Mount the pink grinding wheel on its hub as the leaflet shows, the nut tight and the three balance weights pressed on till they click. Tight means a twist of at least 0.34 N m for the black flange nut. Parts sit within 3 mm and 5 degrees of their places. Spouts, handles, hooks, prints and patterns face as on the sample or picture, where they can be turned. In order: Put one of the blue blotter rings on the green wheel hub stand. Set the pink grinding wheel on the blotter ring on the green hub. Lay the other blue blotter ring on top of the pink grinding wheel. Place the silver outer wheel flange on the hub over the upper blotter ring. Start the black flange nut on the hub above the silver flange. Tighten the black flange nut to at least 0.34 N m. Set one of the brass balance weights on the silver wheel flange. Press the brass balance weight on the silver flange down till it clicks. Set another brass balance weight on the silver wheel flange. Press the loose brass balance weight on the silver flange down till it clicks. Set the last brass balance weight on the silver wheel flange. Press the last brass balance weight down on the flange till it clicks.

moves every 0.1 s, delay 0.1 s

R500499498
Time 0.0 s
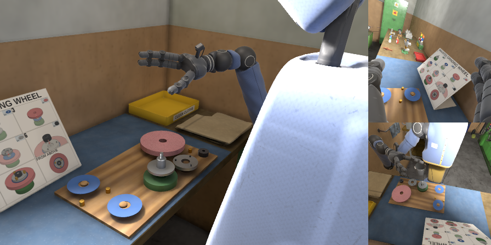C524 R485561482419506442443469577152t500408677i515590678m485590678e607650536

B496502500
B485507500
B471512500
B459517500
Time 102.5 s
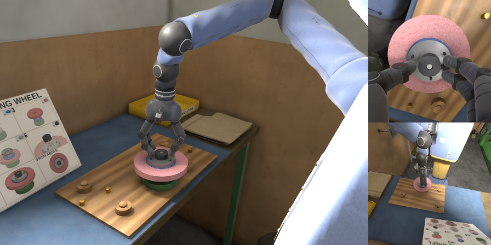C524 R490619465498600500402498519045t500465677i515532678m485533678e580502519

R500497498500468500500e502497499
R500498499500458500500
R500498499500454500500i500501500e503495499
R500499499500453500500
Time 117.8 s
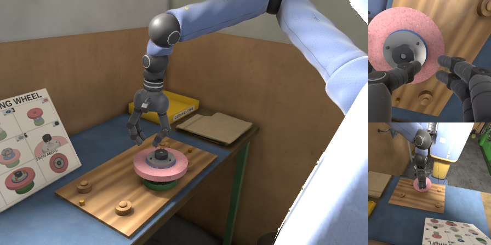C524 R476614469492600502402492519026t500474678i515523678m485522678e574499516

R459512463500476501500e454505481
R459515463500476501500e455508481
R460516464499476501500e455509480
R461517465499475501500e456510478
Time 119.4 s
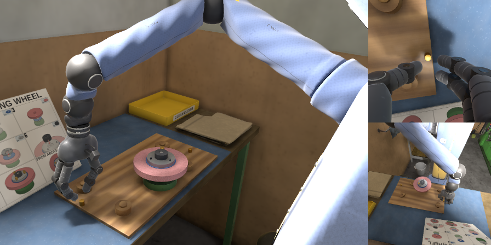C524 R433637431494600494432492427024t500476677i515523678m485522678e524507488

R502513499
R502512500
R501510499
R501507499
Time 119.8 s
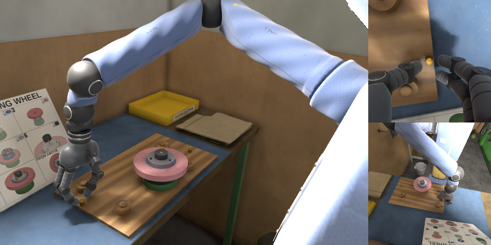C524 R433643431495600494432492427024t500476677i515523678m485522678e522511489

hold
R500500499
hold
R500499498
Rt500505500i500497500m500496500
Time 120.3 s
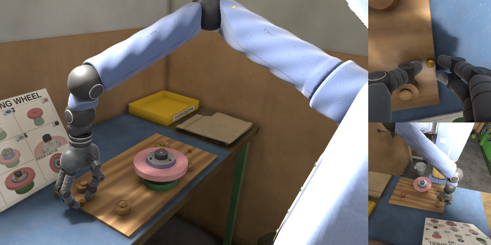C524 R434645431494600494432492427024t500476677i515523678m485522678e522512489

Ri500496500
Rt500505500i500496500m500496500
Rt500505500i500496500m500496500
Rt500505500i500496500m500496500
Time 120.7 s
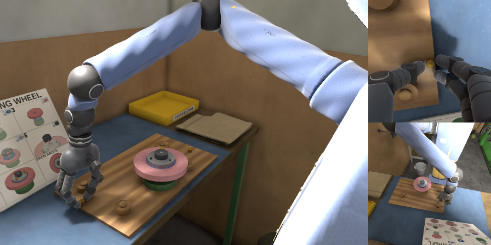C524 R434645431494600494432492427015t500481677i515519678m485518678e522512489

Rt500505500i500496500m500496500
Rt500505500i500496500m500495500
Rt500501500i500501500m500495500
Rt500499500i500501500m500495500
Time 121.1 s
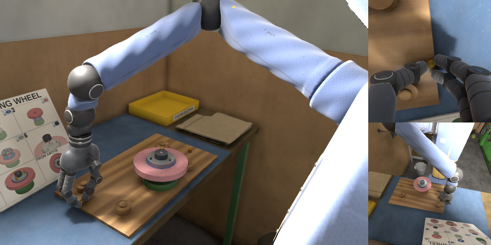C524 R434645431494600494432492427007t500486677i515516678m485513678e522512489

Rm500495500
Rt500502499i500499500m500501500
Rt500506498i500496499m500499499
Rt500510497i500493498m500496498
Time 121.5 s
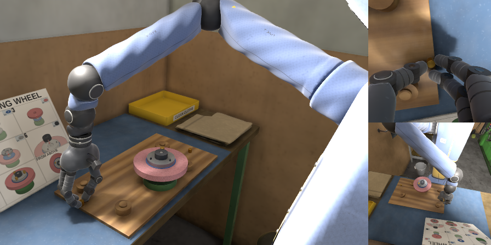C524 R434645431494600494432492427005t500486677i515517678m485510678e522512489

Rt500510496i500491497m500494497
hold
Ri500490496m500497499
Ri500489496
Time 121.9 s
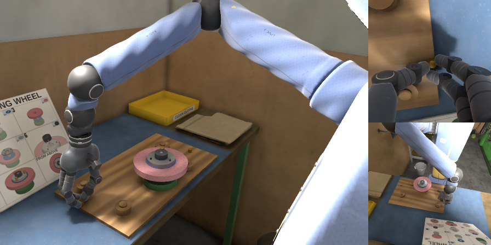C524 R434645431494600494432492427000t500489676i515517678m485505675e522512489

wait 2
R500497499
R501494499500499500500
R504487501500498500500e505491501
R508480504500496500500e510486503
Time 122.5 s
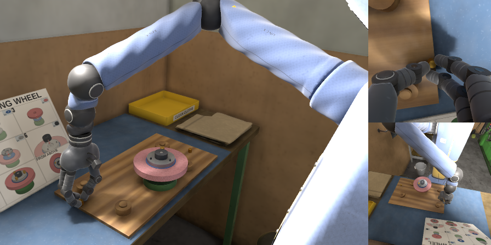C524 R434644431494600494433492427000t500489676i515517678m485504675e523512489

R517475510500492500500e520482510
R526473516500488500500e528479514
R533473520500485500500e534478517
R537473522500484499500e537478517
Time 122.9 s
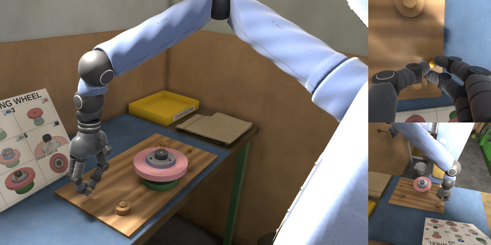C524 R441634436495600493442492419000t500489676i515517678m485504675e531503493

R539475523500484499500e540479517
R539476524500483499500e541480516
R540479524500483499500e542483516
R540480524500484499500e542484514
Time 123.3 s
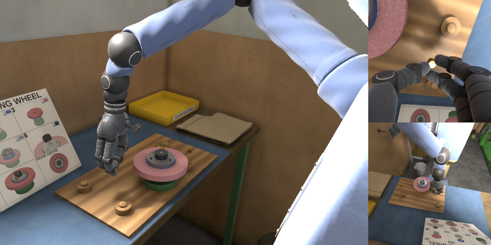C524 R457624446496600493463492407000t500489676i515517678m485504675e549493500

R539484523500484499500e540487513
R536488522500484499500e536490511
R528494517500486499500e527495509
R521499512500488499500e517498506
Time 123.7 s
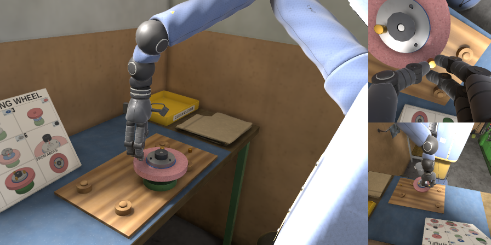C524 R476617458498600492489491401000t500489676i515517678m485504675e570486507

R512503506500492499500
R504503501500496499500
R500502499
R500500499
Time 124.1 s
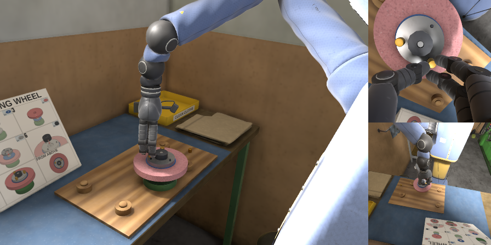C524 R480618461500600491499491400000t500489676i515517678m485504675e573486508

R501499499501500500500
hold
hold
R500500500499500499500
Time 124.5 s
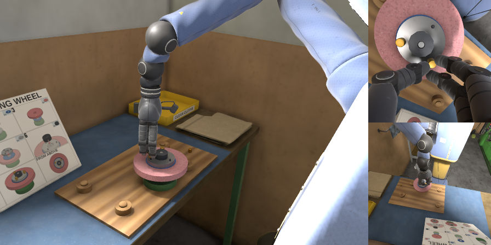C524 R480619461500600492499492400000t500489676i515517678m485504675e572486508

R500501501498500498500
R500503500t500506498i500488496
R500503499
R500502499500501500500
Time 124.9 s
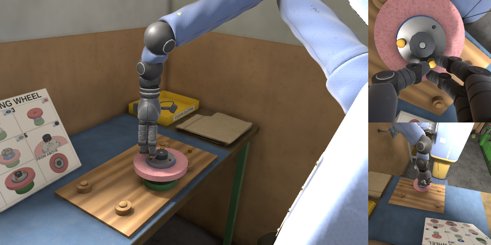C524 R480620462502599490499490401000t500489676i515517678m485504675e572487508

R500501499500502500500
hold
hold
hold
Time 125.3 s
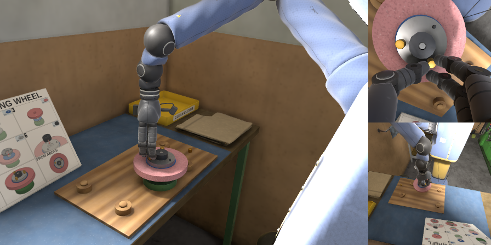C524 R480621462502599490497490401000t500488676i515517678m485504675e572488509

Rt500504499i500495498
R500498499t500501500i500499500
R500497499t500499500i500502500m500502500
Rt500497500i500503500m500503500
Rt500496499i500503499m500505500
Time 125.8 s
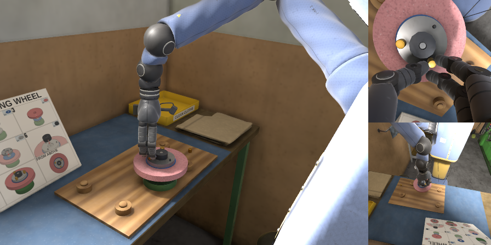C524 R480620462502599490497490401001t500487677i515518679m485504675e572488509

Rt500491499i500507499m500512501
Rt500491500i500506500m500514502
Ri500502500m500512502
R500498498i500499500
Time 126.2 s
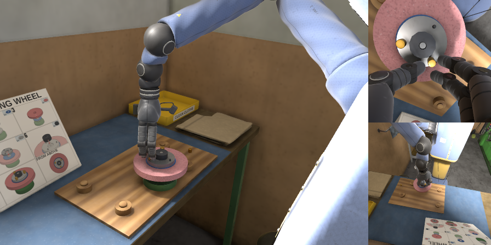C524 R480620462502599490497490401018t500479676i515524678m485515676e572488509

R500494498i500498500m500504501
R500490498
R501488497501500501500
R502488494
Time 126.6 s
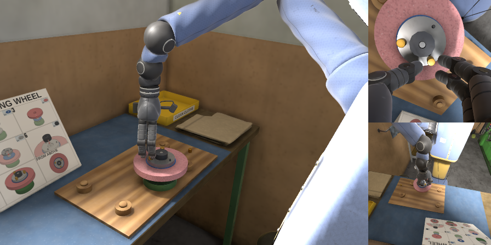C524 R480618462501599490498490401024t500477677i515523678m485522678e573486508

R503491487
R503495482501500500500e497495495
R503499484502500501500
R502502489
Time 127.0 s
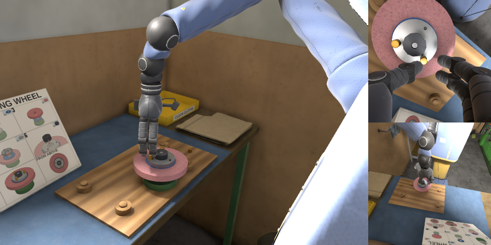C524 R481615457500600491498491400024t500476677i515523678m485522678e572484506

R501504494
R500504498
R500504499
R501504498
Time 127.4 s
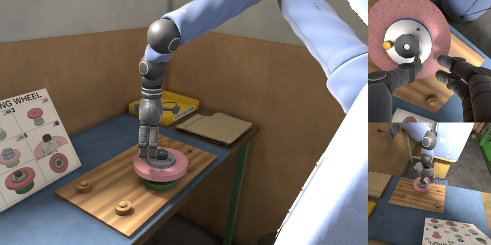C524 R482617455500600492498492400024t500476677i515523678m485522678e572485506

R501505498
R500507498t500498501
hold
Rt500497501
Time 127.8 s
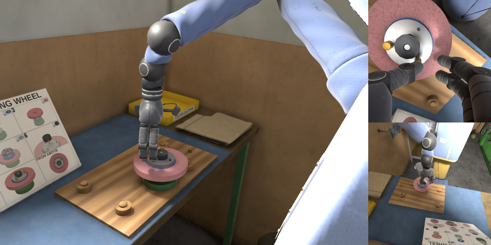C524 R482618455499600493497493400022t500478676i515523678m485522678e571485506

Rt500497502
Rt500496502
hold
R501502498
R501498499t500495503
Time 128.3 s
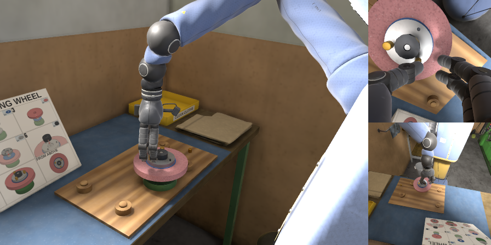C524 R482618455500600493497493400023t500478676i515523678m485522678e571485506

R503490503499498500500
R506482509499496500500
R514482522499491500500t500500499e526491504
R522490534500487500500t500502498e531494507
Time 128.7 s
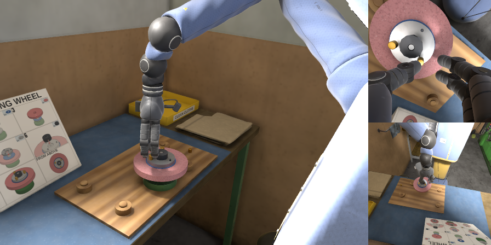C524 R483614457500600492500492400027t500473678i515523678m485522678e575483507

R524498541500484500500t500503499e533510517
R525505543500482500500e531522522
R524509543500482499500t500501500e530528524
R524511541500482499500e527527521
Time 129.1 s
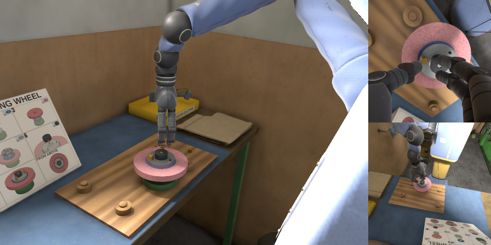C524 R493613475501600492523492403024t500476677i515523678m485522678e589486513

R524513541501482500500
R524515540501482500500
R524518539501482500500
R522520538501482500500e520525514
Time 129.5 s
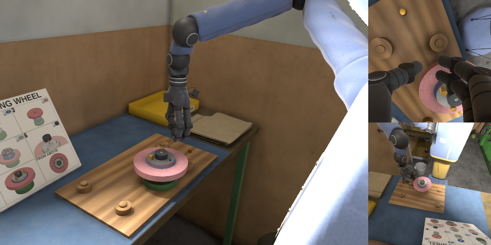C524 R504620496504600492551491415024t500476677i515523678m485522678e604496521

R521524537501482500500e517528514
R520527533501482499500
R514526524501483500500
R509523514501484500500
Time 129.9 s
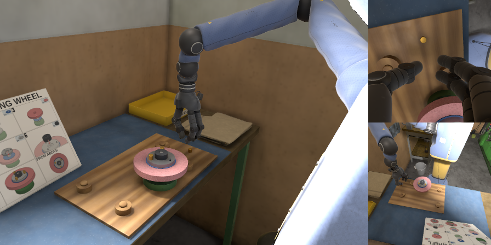C524 R512630510506600493570491429024t500476677i515523678m485522678e609504525

R504516506501489500500
R501508500501494500500e499512505
hold
hold
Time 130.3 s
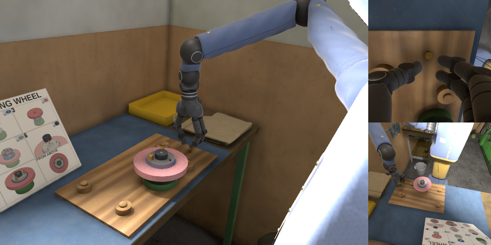C524 R515637514507600495581492442024t500476677i515523678m485522678e609508527

hold
R501504501
R501509503
R501512503
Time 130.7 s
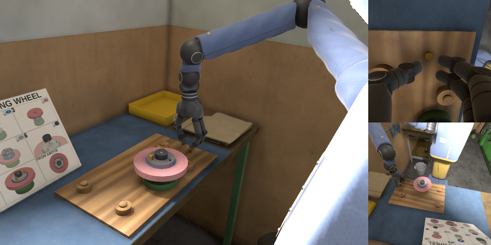C524 R515639515507600495581492442024t500476677i515523678m485522678e609510528

R501512501
R501509499
R500505498e501513504
R500502498
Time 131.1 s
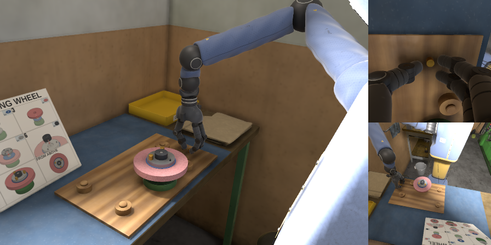C524 R515644516507600495581492442024t500476677i515523678m485522678e609514529

hold
hold
hold
R500499499t500505500i500495500m500496500
hold
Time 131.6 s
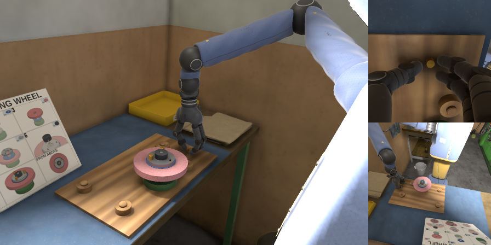C524 R515645516507600495581492442024t500476677i515523678m485522678e609515529

Rt500505500i500495500m500496500
R500499498t500505500i500495500m500496500
Rt500505500i500495500m500496500
Rt500505500i500495500m500496500
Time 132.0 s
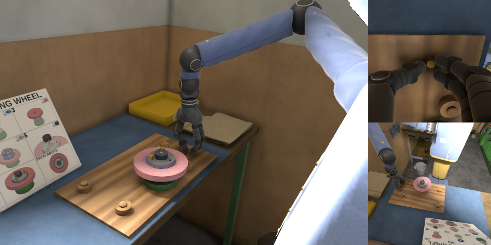C524 R515645516507600495581492442010t500483677i515516678m485516678e609515529

Rt500503500i500498500m500495500
R500500499t500500499i500500499m500495500
Ri500500499m500495500
Rm500495500
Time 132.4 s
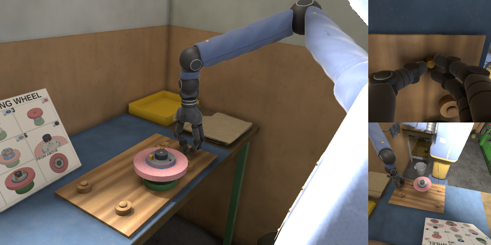C524 R515645516507600495581492442007t500484676i515516678m485511678e609515529

Rt500501500m500500499
Rt500504499i500496499m500499499
Rt500508498i500493498m500497498
Rt500509496i500492497m500495498
